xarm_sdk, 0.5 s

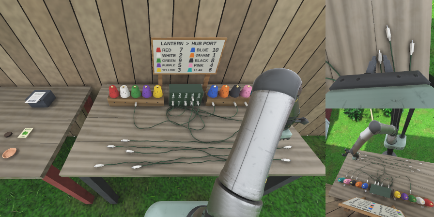R 434 -449 39, 0 -26 -97, -100 1 0, 19. Base. Head 0 46. Camera 13 150 704, 70 0 -72, 0 -100 0
arm.set_servo_cartesian([433.7, -448.5, 38.8, -179.9, -14.8, -90.6])
arm.set_gripper_position(150)
base.move(0.0, 0.0, 0.0)
head.move(0.0, 45.8)

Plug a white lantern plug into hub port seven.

arm.set_servo_cartesian([434.3, -448.8, 17.3, -180.2, -14.5, -90.1])
base.move(0.0, -0.1, 0.0)
